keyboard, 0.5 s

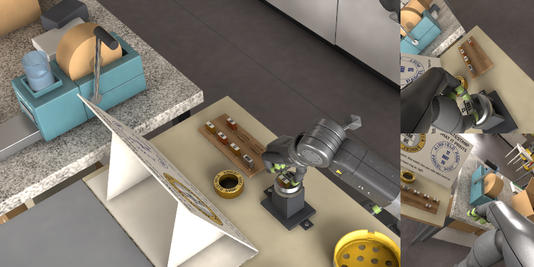R 122 872 1361, 0 100 0, -93 0 -36, 96, tips 15 -12 123, 21 106 124, 4 106 125, -13 107 122, -28 104 102. L 96 1093 936, 0 100 0, 58 0 -81, 11, tips 15 -28 124, 15 -65 125, 6 -44 63, -10 -43 56, -22 -41 51. Base. Camera 1207, -6 71 70, 100 9 0

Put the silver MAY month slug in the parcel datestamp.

L> a1 r8 w2 z6 thumb 0 9 1 index -1 -7 1
